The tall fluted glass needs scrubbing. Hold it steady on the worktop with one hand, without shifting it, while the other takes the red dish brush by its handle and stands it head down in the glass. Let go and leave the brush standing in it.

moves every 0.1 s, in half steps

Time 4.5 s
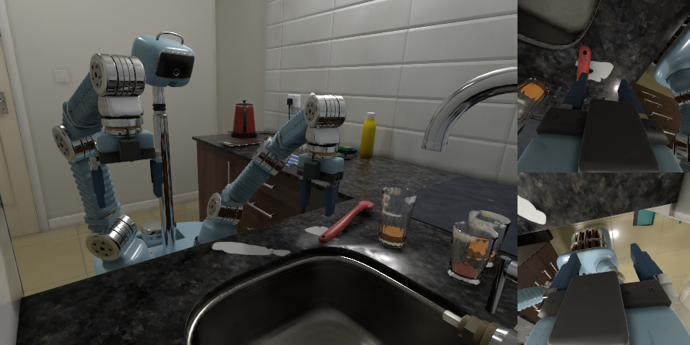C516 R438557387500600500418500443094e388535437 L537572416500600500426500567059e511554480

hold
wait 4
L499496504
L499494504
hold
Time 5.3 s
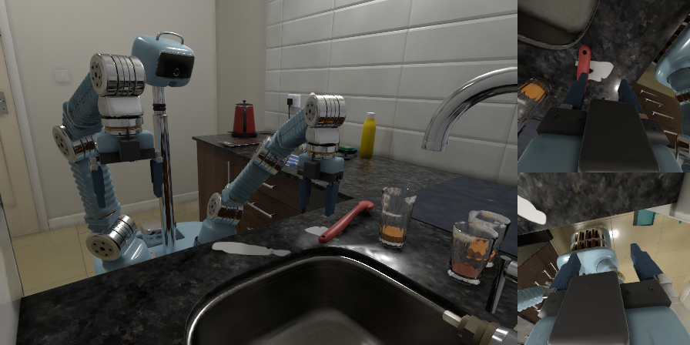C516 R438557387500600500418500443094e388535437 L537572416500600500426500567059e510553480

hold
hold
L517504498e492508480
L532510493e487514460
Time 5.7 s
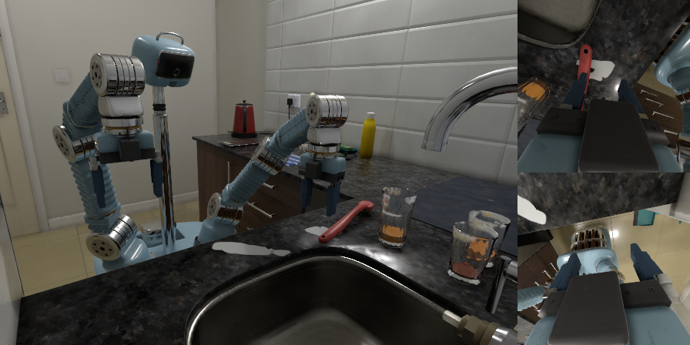C516 R438557388500600500418500443094e388535437 L538573416500600500426500567059e510554480

L537512490e482520453
L529510490e487520458
L524512495500500500500e490520463
L524512495e492522465
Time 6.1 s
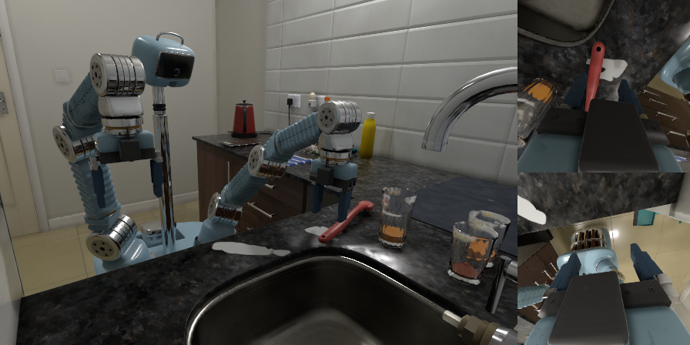C516 R438557387500600500418500443094e388535437 L544576414499600500426499567059e507557472

L526518494500502498500e496518472
L528530492500504498500e503510488
L524540495e500494508
L515540499500502500500e493482521
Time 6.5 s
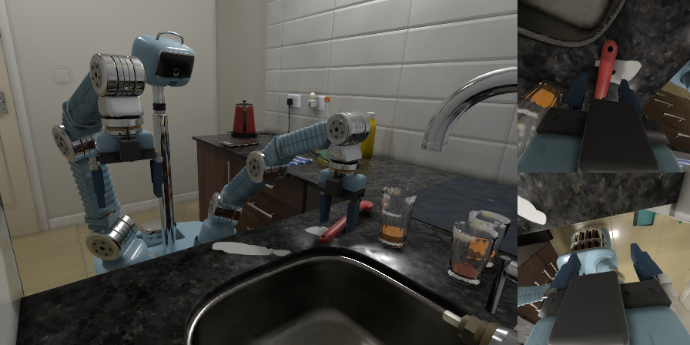C516 R438557387500600500418500443094e387535437 L549582412499600500428499569059e507559469

L503526503e489480520
hold
hold
L500496502498500500460
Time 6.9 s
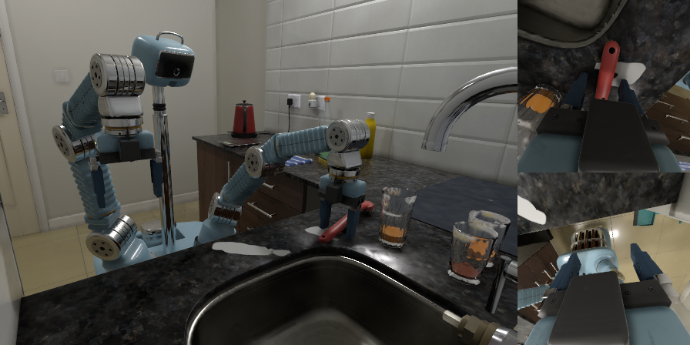C516 R438557387500600500418500443094e388535437 L549585412500600500428500569059e505556472

L500496502498500500460
L500496502500500500460
L498498502500500500461
hold
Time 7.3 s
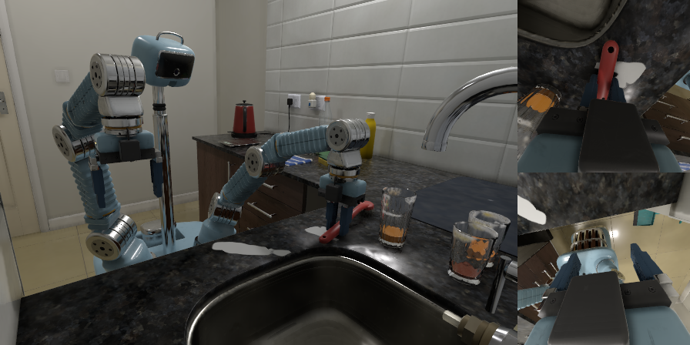C516 R438557387500600500418500443094e388535437 L549584412500600500428500569024e505556472

hold
L500498502
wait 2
L500480500494498499500
L500460500486494499500
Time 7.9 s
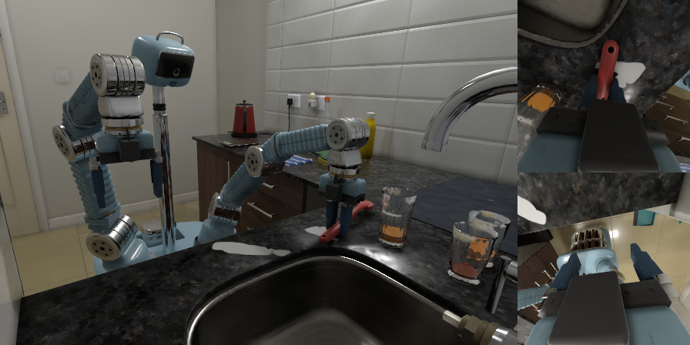C516 R438557387500600500418500443094e388535437 L549583412500600498427501569024e505556473

L498434500476490497500
R502498502 L496420501470488497500
R519498504497496495500 L496410499464488496500
R541498507492494488500 L498406500462486497500
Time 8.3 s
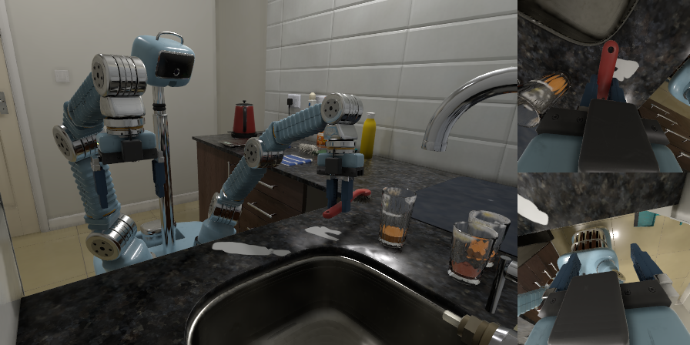C516 R440557388502600499419501442094e388535437 L549569412503598478423516561024e504551479

R569498514488490481500 L498406498461484499500
R587500516485486476500 L499406496461484501500
R605500518482484471500 L501410496461486501500
R614498520481482467500 L503410497459486501500
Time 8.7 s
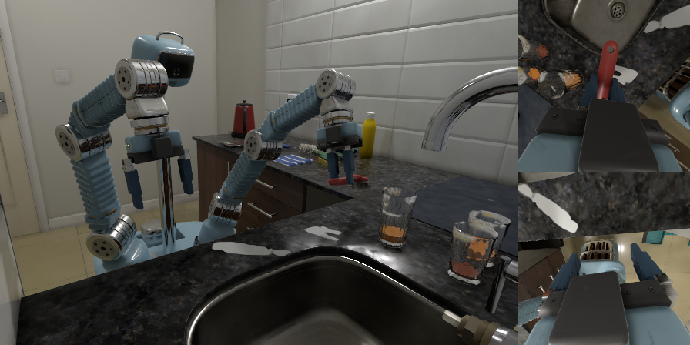C516 R457557390517598490425507434094e389535439 L549552411506589455417529547024e504547486

R620498522479482464500 L503412497458484503500
R620496522479480464500 L503414495460484505500
R623496520479480464500 L507416495460484505500
R622496522479480466500 L512416494460484505500
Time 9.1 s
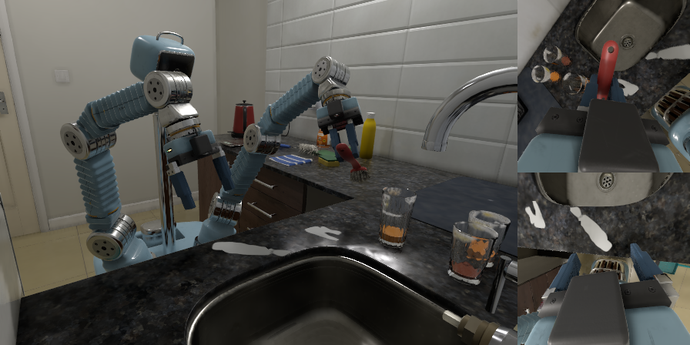C516 R480557394540590482436513424094e391534440 L550536410509575434412537530024e503543493

R620496522479482466500 L513418495460484505500
R620496523479482464500 L514420493461486508500
R620496522479482464500 L518422494461486508500
R618494521479480464500 L520424492461486509500
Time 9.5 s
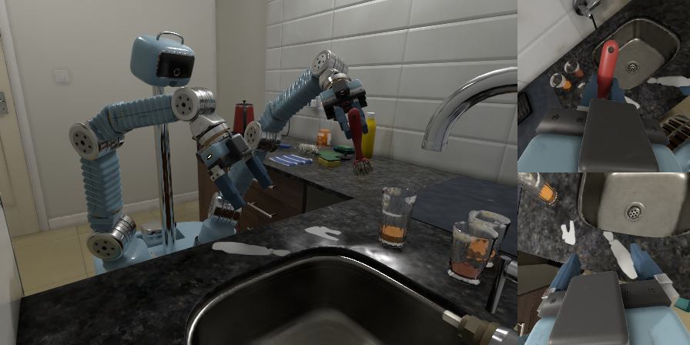C516 R502557398560577477448515416094e396535441 L554522408513557419408538512024e503542498

R618496521479480464500 L524424493461484509500
R617496519479480464500 L528428492460484511500
R617498519479482464500 L531432491460484511500
R615498518479482464500 L535438490462484512500
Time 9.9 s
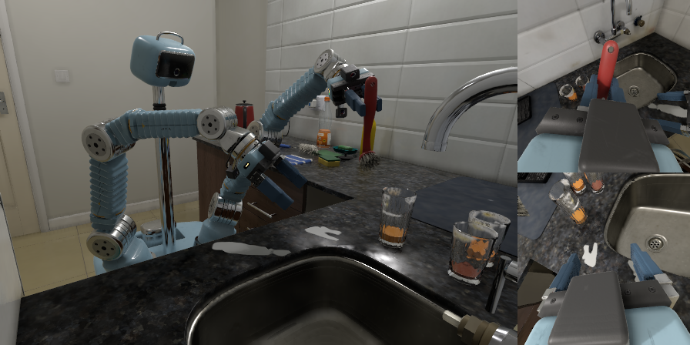C516 R525557402577559477462513408094e403536441 L559510407518536408405531493024e504542500

R613498518481482465500 L540444489462484514500
R612500513479480464500 L544450486462486514500
R609502509479480466500 L549462485463486516500
R609504507479480466500 L553472483465486517500
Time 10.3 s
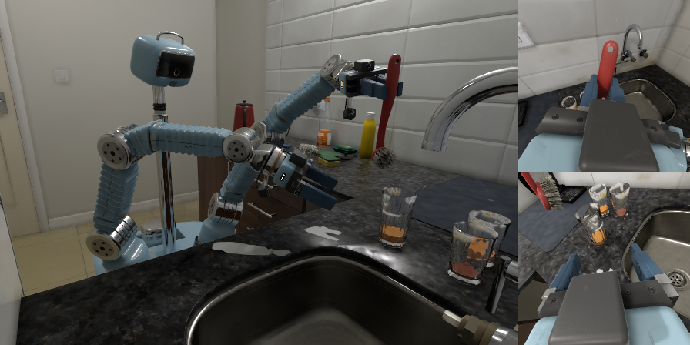C516 R546558405590539481476508403094e414540438 L568501404525516404404518478024e506543500

R601506505481482467500 L553488483467486519500
R590508502482484469500 L551500485469488518500
R568506499487488475500 L542508489476492515500
R550502497490492481500 L532510493483494511500
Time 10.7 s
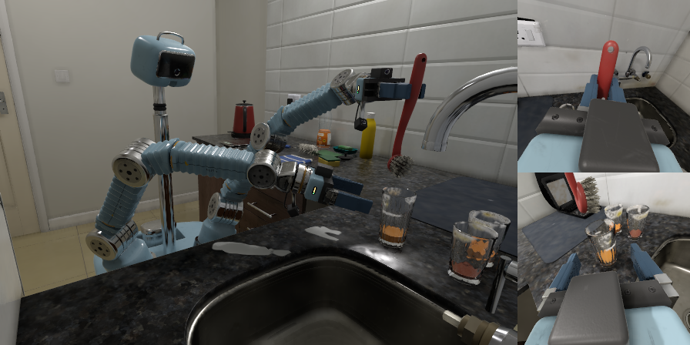C516 R562560405597521487487501401094e426548430 L578502401530501405405502470024e509543502

R527500498494494488500 L517506496490496506500
hold
hold
hold
hold
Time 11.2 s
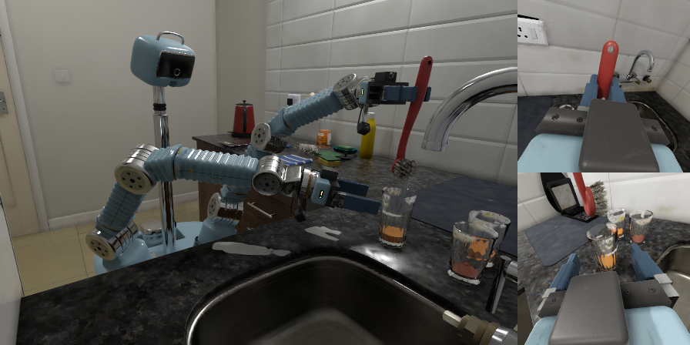C516 R565560405598518489489500401094e428551427 L580503401532499405405500468024e509543502

hold
hold
R496494501 L492496498
hold
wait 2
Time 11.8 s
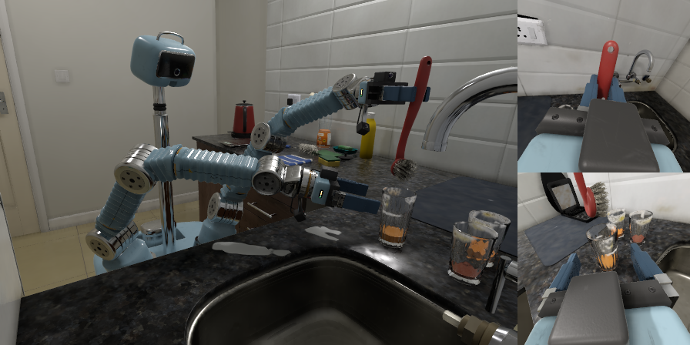C516 R565560405598518489489500401094e428551427 L579503400532499405405500468024e509543503

R511498498
R528500496
R544504496
R551506493
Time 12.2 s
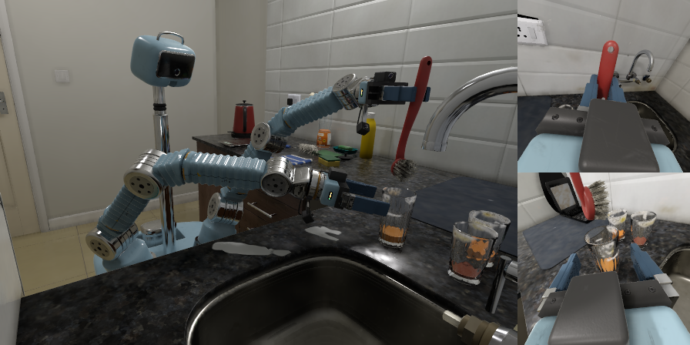C516 R571561404598518489489500401094e433555427 L580503400532499405405500468024e509543503

R553506494
R553504494
R544502496
R530502497
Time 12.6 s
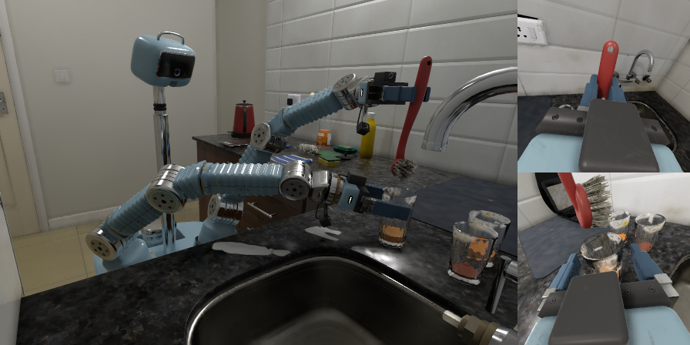C516 R580562403598518489489500401094e445565429 L580503400532499405405500468024e509543503

R515500499
hold
hold
R496494501500500498460
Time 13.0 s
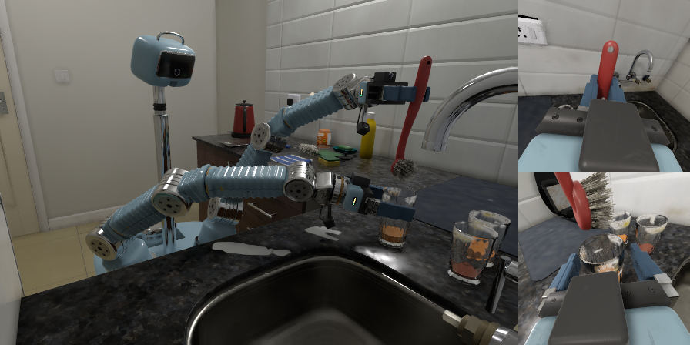C516 R582563403598518489489500401093e448567429 L579503400532499405405500468024e509543503

R496496499500500498460
R496496499500500500460
R498496500500500500460
R498496502500500500490
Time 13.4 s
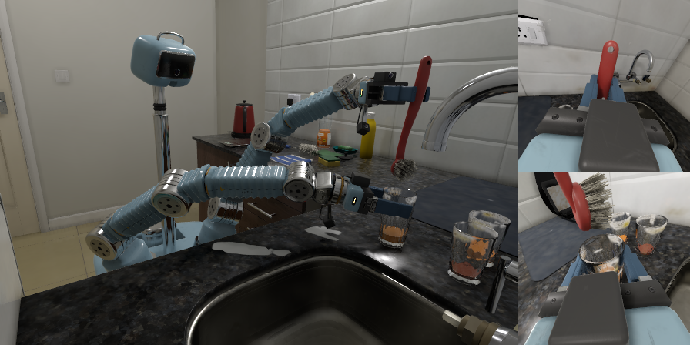C516 R582562403598517489489500401065e448567429 L579503401532499405405500468024e509543503

R498496502500502500490
R498496502500500500490
hold
hold
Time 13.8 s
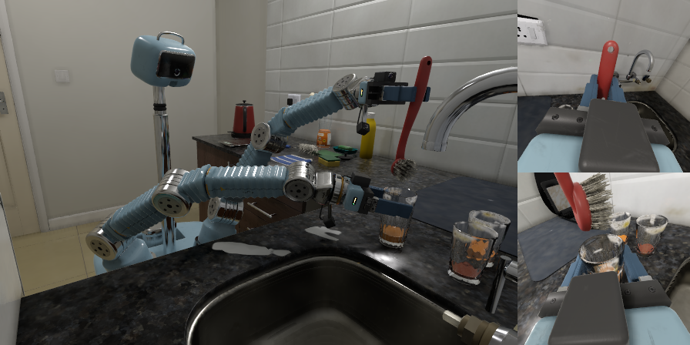C516 R582562403598518489489500401065e448568429 L579503400532499405405500468024e509543503

hold
hold
hold
L498506502
